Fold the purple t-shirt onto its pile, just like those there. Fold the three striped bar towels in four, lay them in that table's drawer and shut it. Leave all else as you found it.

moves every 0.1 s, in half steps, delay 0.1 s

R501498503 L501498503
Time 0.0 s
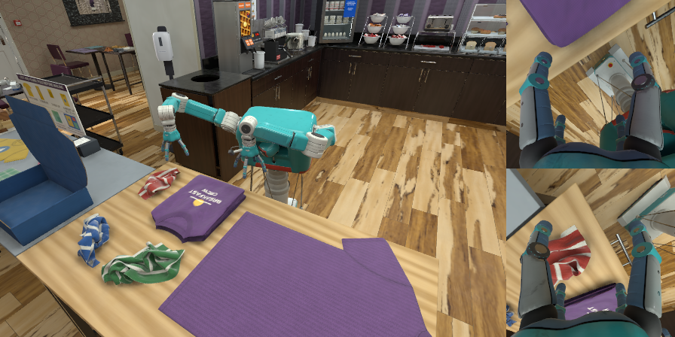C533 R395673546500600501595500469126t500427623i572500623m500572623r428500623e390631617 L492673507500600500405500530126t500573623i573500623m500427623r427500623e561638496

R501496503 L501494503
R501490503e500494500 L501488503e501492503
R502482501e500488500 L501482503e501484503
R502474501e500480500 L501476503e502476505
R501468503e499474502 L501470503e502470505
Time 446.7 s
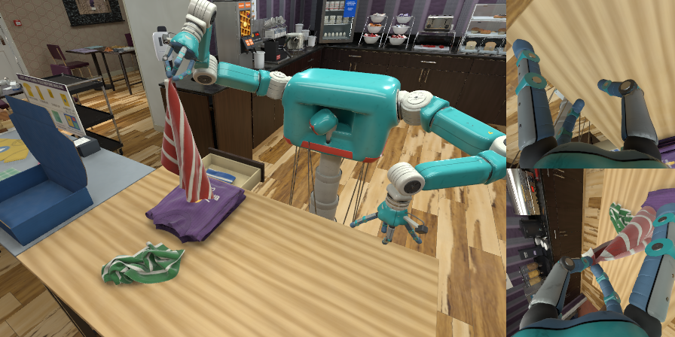C533 R443552443460571443581557513001t500495622i596500608m500509622r404500609e451565523 L598660389500600500467500405033t500523623i591500613m500477623r404500608e669598400

R560498464498488500500e512488476
R560500466498488498500
R560498466500488498500
R560498466500488498500
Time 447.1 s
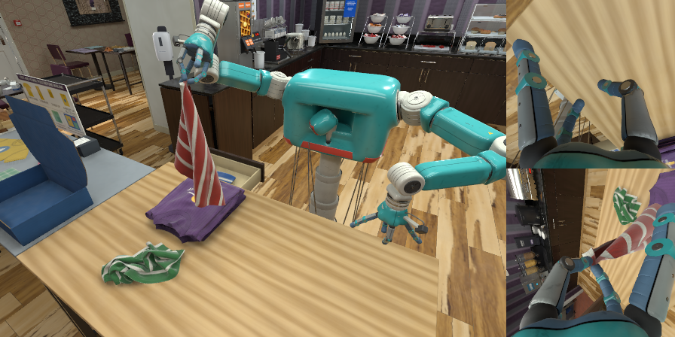C533 R456552435465571439580556520001t500495622i596500608m500509622r404500609e454563517 L598660389500600500467500405033t500523623i591500613m500477623r404500608e669598400

R560498466498488500500
R560498468498488500500
R560498468500488498500
R560500468500488498500
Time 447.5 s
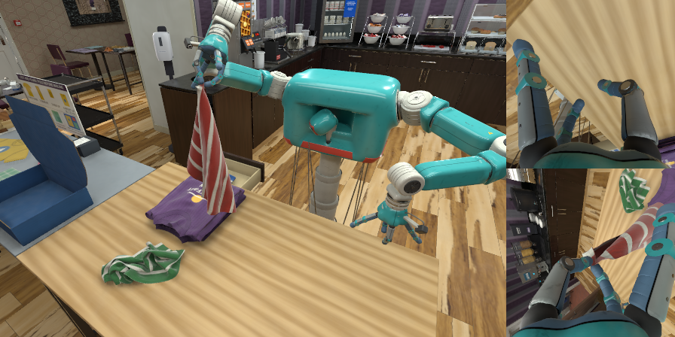C533 R469552427472571436579556526001t500495622i596500608m500509622r404500609e458562509 L598660389500600500467500405033t500523623i591500613m500477623r404500608e669598400

R560500470498490500500
R560500472500492500500
R562502472502492500500
R562504472504492500500
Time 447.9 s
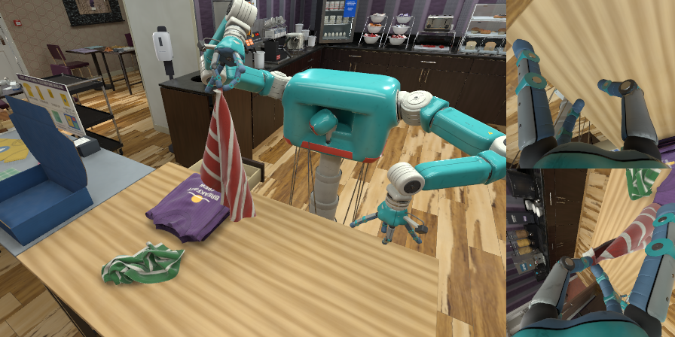C533 R482553420476571434577555532001t500495622i596500608m500509622r404500609e463560501 L598660389500600500467500405033t500523623i591500613m500477623r404500608e669598400

R562506474504492500500
R562510476504492500500
R564510478504494500500
R566512478504494500500
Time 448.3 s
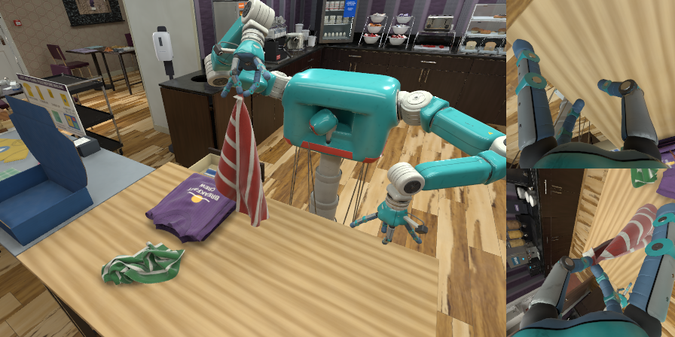C533 R495556414480574435575554538001t500495622i596500608m500509622r404500609e470559494 L598660389500600500467500405033t500523623i591500613m500477623r404500608e669598400

R566514480504492500500
R564514482504492500500
R564516482504494500500
R560516484502494500500
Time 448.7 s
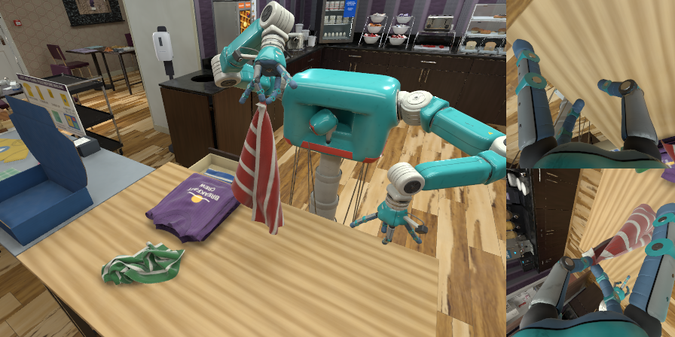C533 R509560409483576437573553543001t500495622i596500608m500509622r404500609e477559487 L598660389500600500467500405033t500523623i591500613m500477623r404500608e669598400

R554512486502494502500
R540508490502496502500
R528506494502496500500
R516502498
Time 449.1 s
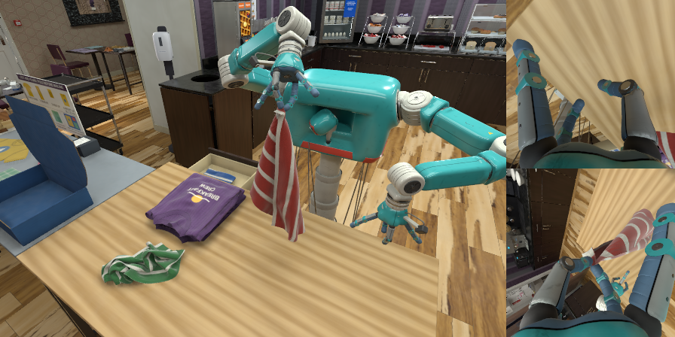C533 R519563406485577438571553547001t500495622i596500608m500509622r404500609e482559483 L598660389500600500467500405033t500523623i591500613m500477623r404500608e669598400

hold
hold
hold
E502499
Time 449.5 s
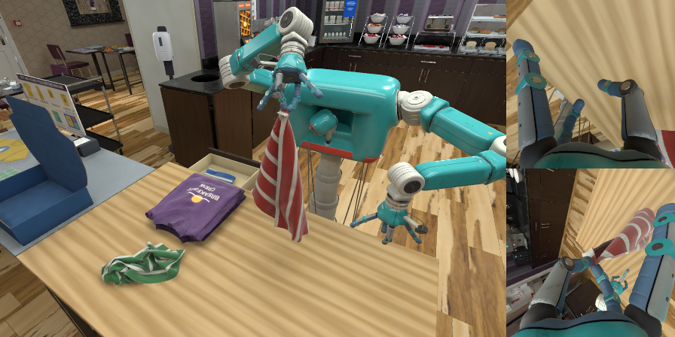C533 R519563406485577438571552547001t500495622i596500608m500509622r404500609e483559483 L598660389500600500467500405033t500523623i591500613m500477623r404500608e669598400

E518493
E547482
E581468
E611456
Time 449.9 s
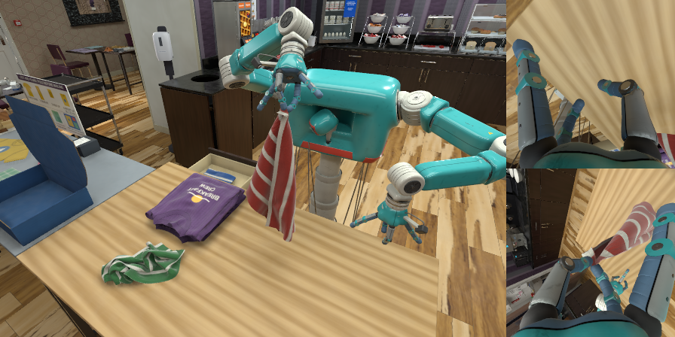C533 R519563406485577438571552547001t500495622i596500608m500509622r404500609e483559483 L598660389500600500467500405033t500523623i591500613m500477623r404500608e669598400

R502498502 E632447
E640444
E635446
E617453
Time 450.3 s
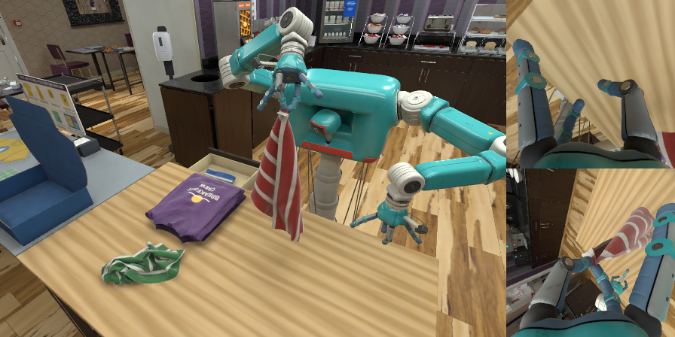C533 R519563406485577438571552547001t500495622i596500608m500509622r404500609e483559483 L598660389500600500467500405033t500523623i591500613m500477623r404500608e669598400

E587465
E551479
hold
hold
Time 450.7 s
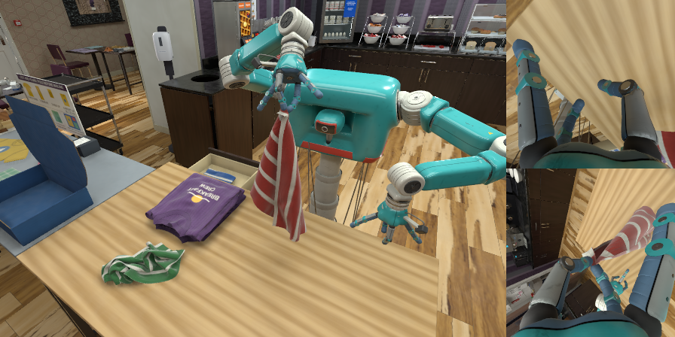C533 R519563406485577438571552547001t500495622i596500608m500509622r404500609e483559483 L598660389500600500467500405033t500523623i591500613m500477623r404500608e669598400

hold
hold
hold
hold
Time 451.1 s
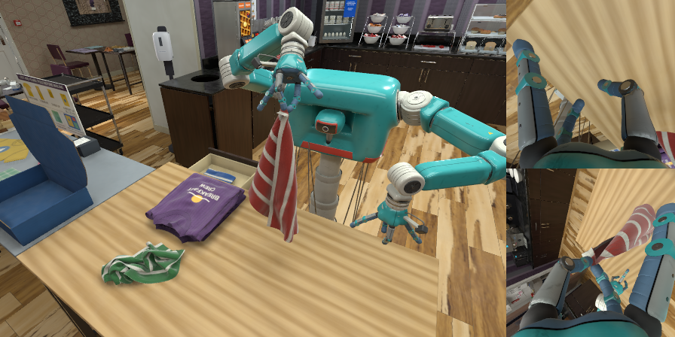C533 R519563406485577438571552547001t500495622i596500608m500509622r404500609e483559483 L598660389500600500467500405033t500523623i591500613m500477623r404500608e669598400

hold
hold
hold
hold
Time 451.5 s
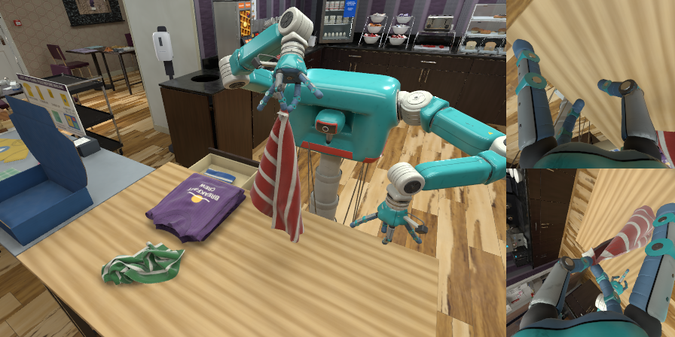C533 R519563406485577438571552547001t500495622i596500608m500509622r404500609e483559483 L598660389500600500467500405033t500523623i591500613m500477623r404500608e669598400

hold
hold
hold
hold
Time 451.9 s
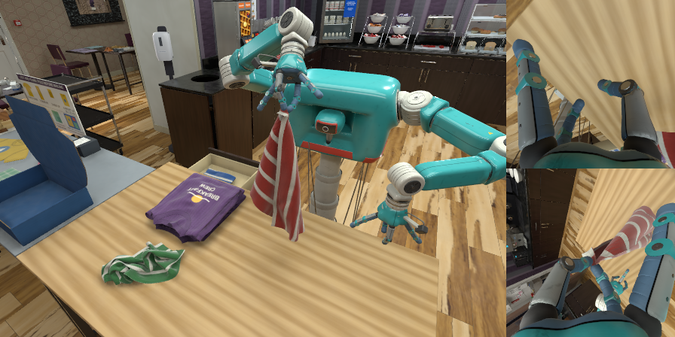C533 R519563406485577438571552547001t500495622i596500608m500509622r404500609e483559483 L598660389500600500467500405033t500523623i591500613m500477623r404500608e669598400

hold
hold
hold
hold
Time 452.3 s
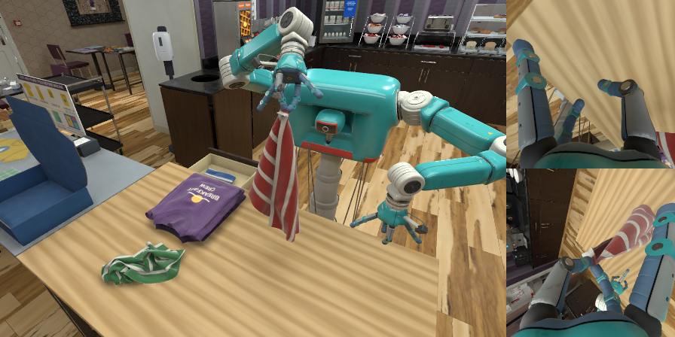C533 R519563406485577438571552547001t500495622i596500608m500509622r404500609e483559483 L598660389500600500467500405033t500523623i591500613m500477623r404500608e669598400

hold
hold
hold
hold
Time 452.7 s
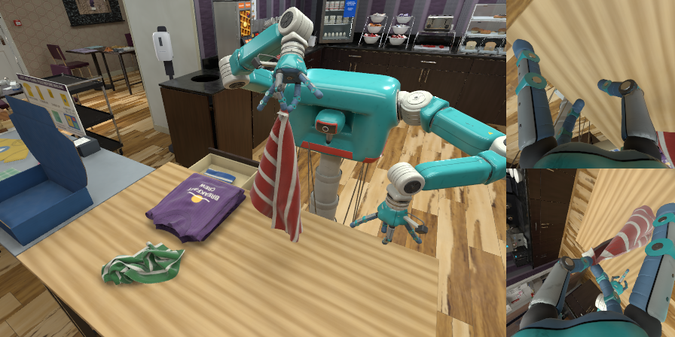C533 R519563406485577438571552547001t500495622i596500608m500509622r404500609e483559483 L598660389500600500467500405033t500523623i591500613m500477623r404500608e669598400

hold
hold
hold
hold
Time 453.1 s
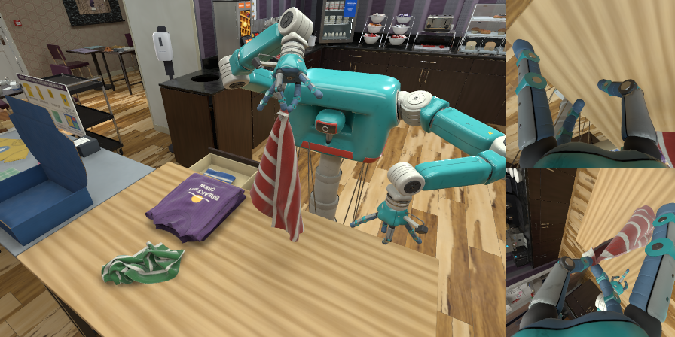C533 R519563406485577438571552547001t500495622i596500608m500509622r404500609e483559483 L598660389500600500467500405033t500523623i591500613m500477623r404500608e669598400

hold
hold
hold
hold
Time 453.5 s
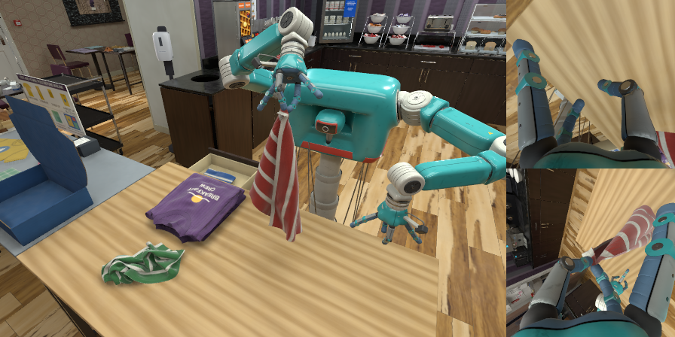C533 R519563406485577438571552547001t500495622i596500608m500509622r404500609e483559483 L598660389500600500467500405033t500523623i591500613m500477623r404500608e669598400

hold
hold
hold
hold
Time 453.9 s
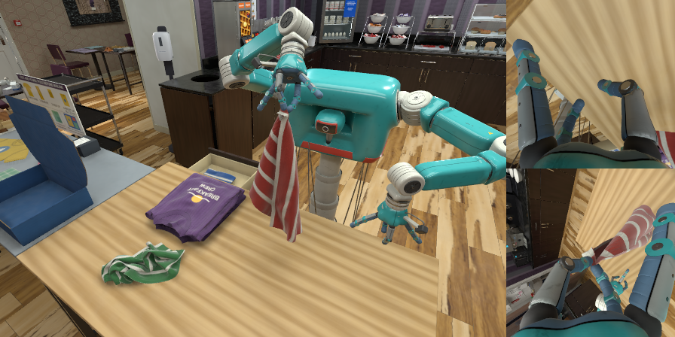C533 R519563406485577438571552547001t500495622i596500608m500509622r404500609e483559483 L598660389500600500467500405033t500523623i591500613m500477623r404500608e669598400

hold
hold
hold
hold
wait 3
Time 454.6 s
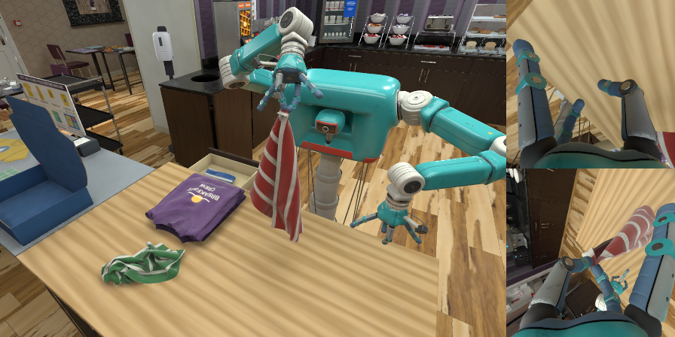C533 R519563406485577438571552547001t500495622i596500608m500509622r404500609e483559483 L598660389500600500467500405033t500523623i591500613m500477623r404500608e669598400

hold
hold
hold
hold
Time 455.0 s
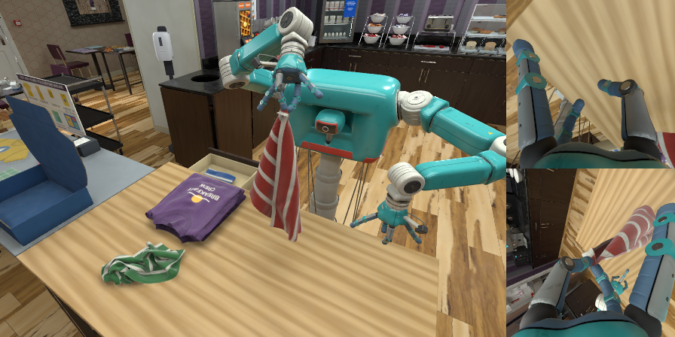C533 R519563406485577438571552547001t500495622i596500608m500509622r404500609e483559483 L598660389500600500467500405033t500523623i591500613m500477623r404500608e669598400

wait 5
R515498503
R533498504
R547500505
R552500506
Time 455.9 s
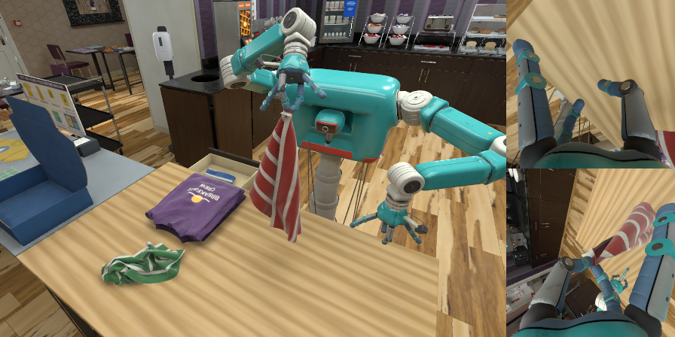C533 R524563406485577438571552547001t500495622i596500608m500509622r404500609e486558481 L598660389500600500467500405033t500523623i591500613m500477623r404500608e669598400

R552504506
R547506505500502500500
R542512505
R541518506
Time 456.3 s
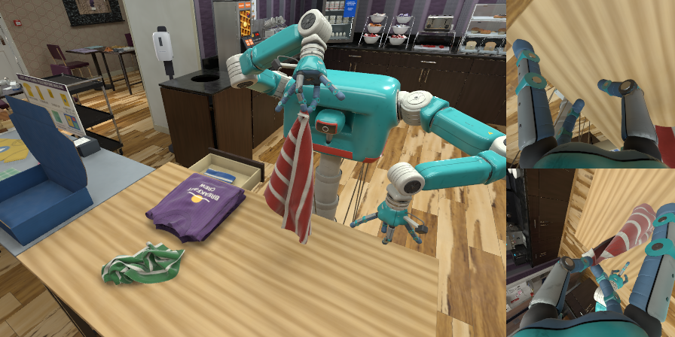C533 R534565407484577438571553547001t500495622i596500608m500509622r404500609e491557478 L598660389500600500467500405033t500523623i591500613m500477623r404500608e669598400

R536530506
R529540506
R516542507
R503540510e487532494
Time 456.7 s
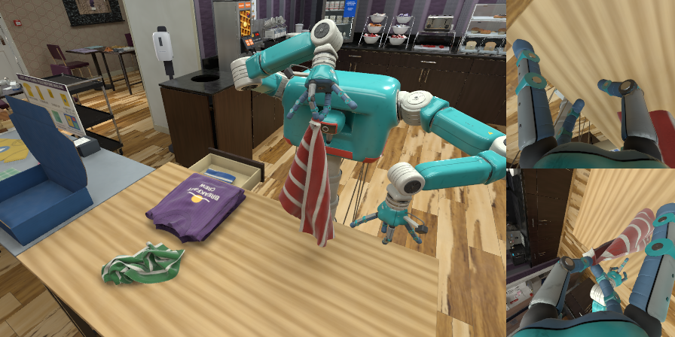C533 R541573408484577438571553547001t500495622i596500608m500509622r404500609e493561476 L598660389500600500467500405033t500523623i591500613m500477623r404500608e669598400

R489540516
R479540519
R471538522
R472536523
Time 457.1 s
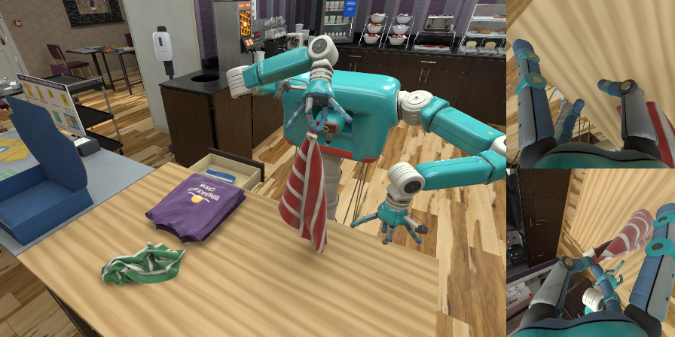C533 R538582411484577438571552547001t500495622i596500608m500509622r404500609e486568477 L598660389500600500467500405033t500523623i591500613m500477623r404500608e669598400

R472534523501500502500
R473532521503498501500
R471532522504498500500
R470530524504498500500
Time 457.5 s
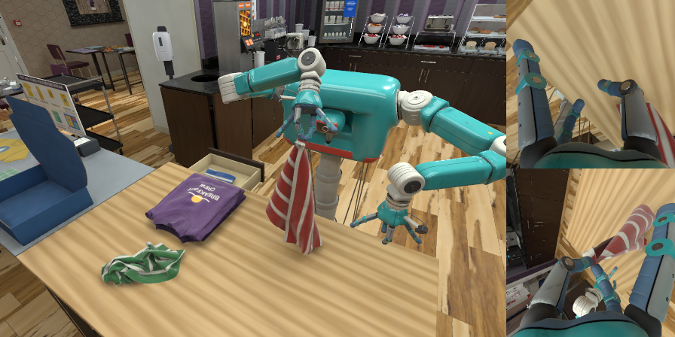C533 R532590416485577439571552548001t500495622i596500608m500509622r404500609e478574481 L598660389500600500467500405033t500523623i591500613m500477623r404500608e669598400

R470530524505498501500
R470530524
R470530524504500500500
R470530524504498500500
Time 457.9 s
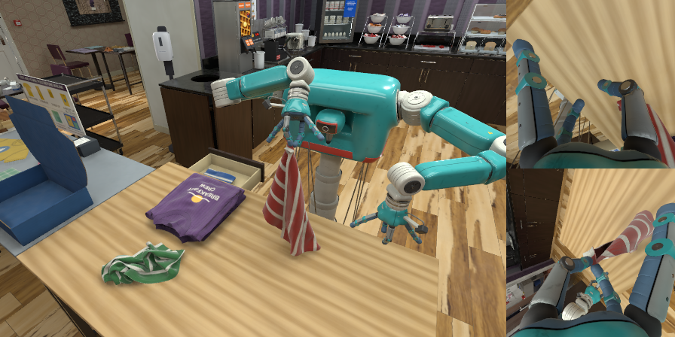C533 R525597421485579441570551551001t500495622i596500608m500509622r404500609e471579485 L598660389500600500467500405033t500523623i591500613m500477623r404500608e669598400

R470528524505498501500
R470528524505498501500
R470530524507498500500
R470530524507496500500
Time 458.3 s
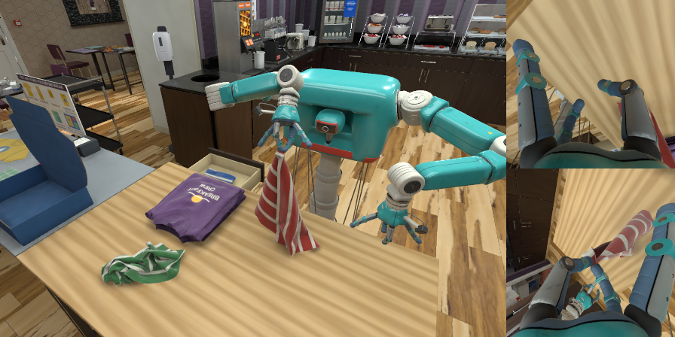C533 R518605426486582444569549554001t500495622i596500608m500509622r404500609e465583491 L598660389500600500467500405033t500523623i591500613m500477623r404500608e669598400

R470530524507496500500
R471528526507496500500
R471528526507496500500
R469528525507496500500
